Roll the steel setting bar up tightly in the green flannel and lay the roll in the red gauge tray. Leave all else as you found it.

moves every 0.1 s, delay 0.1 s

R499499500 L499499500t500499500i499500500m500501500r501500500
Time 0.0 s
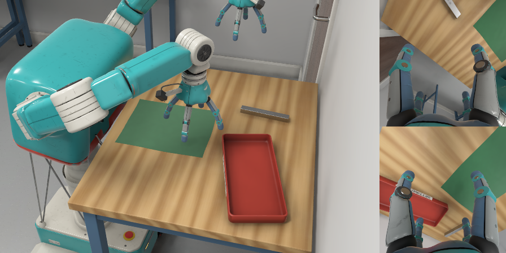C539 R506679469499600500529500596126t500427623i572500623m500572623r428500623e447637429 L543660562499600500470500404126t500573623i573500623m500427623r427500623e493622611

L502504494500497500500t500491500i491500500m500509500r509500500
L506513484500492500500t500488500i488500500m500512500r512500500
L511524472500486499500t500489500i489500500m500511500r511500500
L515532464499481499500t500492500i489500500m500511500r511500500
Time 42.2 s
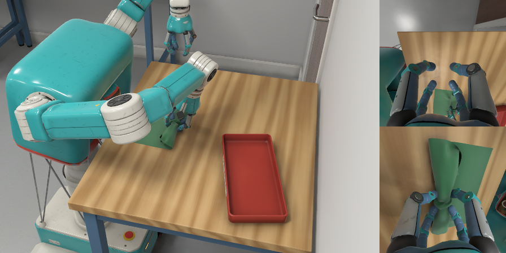C539 R494708503467594508452476584033t500478625i524500625m500524625r477500625e468655441 L496687574500600500586500552041t500527623i527500623m500473623r473500623e488631645

Rt500510496i488500495m500489495r511500495
R499500500499500498500t500515494i480500492m500481492r518500491
R499498500497500488500t500518492i475500488m500475488r523500487
R500497500494500476500i478500490m500477490r520500490
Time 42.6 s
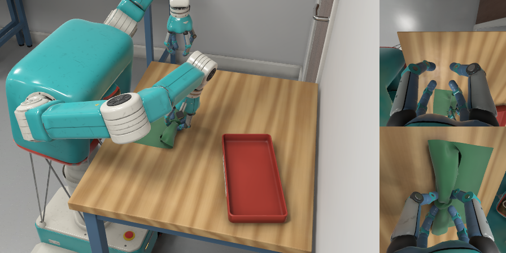C539 R494708503474596507451481585026t500482623i521500623m500522623r482500622e466653440 L496687574500600500586500552041t500527623i527500623m500473623r473500623e488631645

R498498500491500466500t500514494m500480491r517500492
R496499500490500459500t500514493i478500489m500478490r518500491
R494502501489500456500
R493504501489500457500
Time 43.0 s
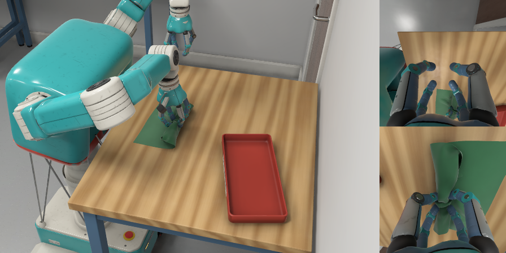C539 R494707503532594492452524585026t500482623i521500623m500521623r482500622e458639440 L496687573500600500586500552041t500527623i527500623m500473623r473500623e488631645

R494505501491499463500
R496506501493499471500t500514493
R499504501496500484500
hold
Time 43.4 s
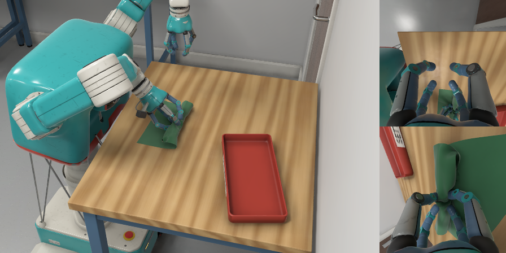C539 R493707503568571483468550581025t500483623i521500623m500521624r482500622e458634449 L496687574500600500586500552041t500527623i527500623m500473623r473500623e488631645

R501502500500500499500
hold
hold
hold
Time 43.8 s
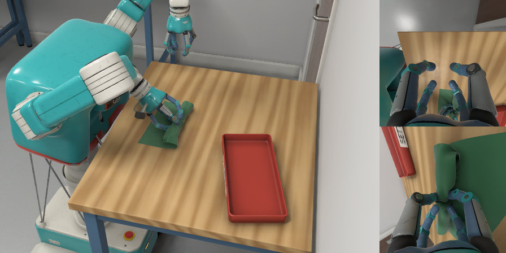C539 R493707503569570483468550581025t500483623i521500624m500521624r482500622e459634449 L496687574500600500586500552041t500527623i527500623m500473623r473500623e488631645

R499501500t500513493i479500489m500480489r517500491
R499500500t500505497i489500494m500489494r508500496
R498499500t500492500i504500498m500503498r493500500
R498497500500500502500t500485501i512500500m500512500r485500501
R499494500502500512500t500484500i514500500m500513500r484500501
R501493500505500523500t500490501m500511501r489500501
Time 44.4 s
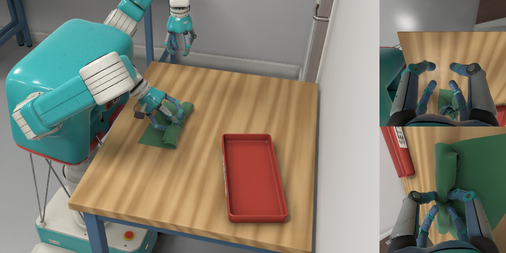C539 R492707503566573484466549581041t500472623i527500623m500527623r474500623e457634447 L496687574500600500586500552041t500527623i527500623m500473623r473500623e488631645

R506493499508501534500t500497500i505500500m500505500r496500500
R509493498510501541500i501500500m500501500
R510496498512500543500
R509501498512499543500
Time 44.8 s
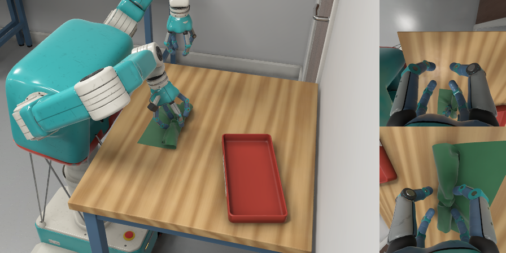C539 R494705503519598495450514586054t500466623i534500623m500534623r467500623e460643439 L496687574500600500585500552041t500527623i527500623m500473623r473500623e488631645

R505503499509499537500
R502504500507500529500
R500502501504500516500
hold
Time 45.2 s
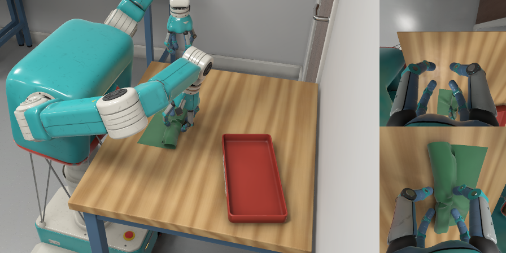C539 R495707503468594508452477585054t500466623i534500623m500534623r467500623e468654442 L496687574500600500585500552041t500527623i527500623m500473623r473500623e488631645

hold
R499499500
Rt500504500i496500500m500496500r504500500
R497501500t500512500i489500500m500488500r511500500
